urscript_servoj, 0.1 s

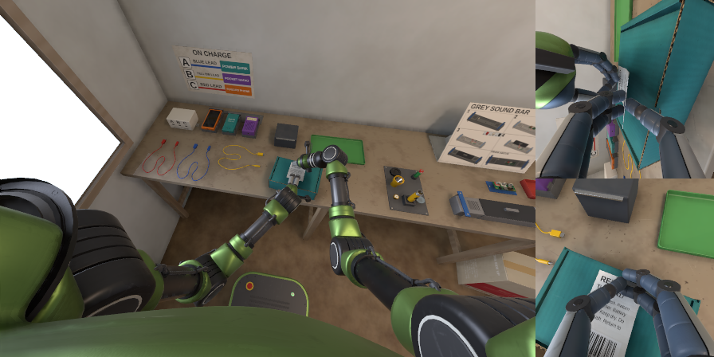R joints -7 19 77 47 -77 64, 675 -52 96, 52 17 -84, 31 -95 0, 0, tips 0 -6 144, 12 6 146, -12 0 144. L joints -36 1 95 -14 -71 30, 575 -31 102, 92 -13 -37, -37 5 -93, 0, tips 0 8 144, 12 -6 146, -12 -6 146. Torso joints 684. Base. Camera 99 11 874, 51 9 -86, 17 -99 0
servoj([-0.1272, 0.3373, 1.3421, 0.8132, -1.3520, 1.1192]) # right
rq_move(255) # right
set_thumb([0.000, -0.006, 0.144]) # right
set_index([0.012, 0.006, 0.146]) # right
set_middle([-0.012, 0.000, 0.144]) # right
servoj([-0.6263, 0.0149, 1.6634, -0.2393, -1.2419, 0.5186]) # left
rq_move(255) # left
set_thumb([0.000, 0.008, 0.144]) # left
set_index([0.012, -0.006, 0.146]) # left
set_middle([-0.012, -0.006, 0.146]) # left
set_torso([0.684])
set_base([0.000, 0.000, 0.0000])

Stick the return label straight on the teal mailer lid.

servoj([-0.1595, 0.3517, 1.3070, 0.8030, -1.3187, 1.1327]) # right
set_thumb([0.000, -0.005, 0.143]) # right
set_middle([-0.012, 0.005, 0.146]) # right
servoj([-0.6236, 0.0158, 1.6628, -0.2377, -1.2429, 0.5162]) # left
rq_move(253) # left
set_thumb([0.000, 0.010, 0.144]) # left
set_index([0.012, -0.009, 0.146]) # left
set_middle([-0.012, -0.009, 0.146]) # left
set_base([0.000, 0.000, -0.0005])
